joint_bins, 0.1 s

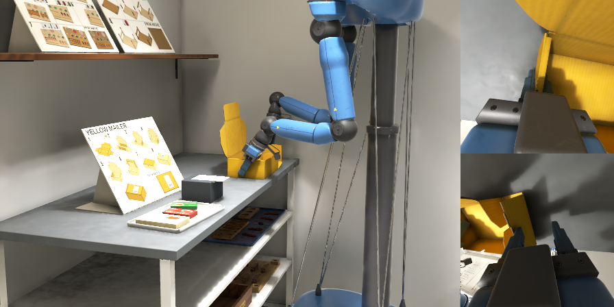R joints 11 -6 115 20 -106 -4, 408 -204 81, 11 32 -94, -1 -95 -32, 59. L joints -17 -19 114 -10 -66 20, 416 147 26, 50 1 -86, 1 -100 0, 13. Torso joints 782. Base. Camera -304 2378 492, 32 -93 -16, -94 -33 0

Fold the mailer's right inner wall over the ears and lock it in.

131 124 128 140 137 127 207 128 128 128 128 128 128 11 128 128 128 128
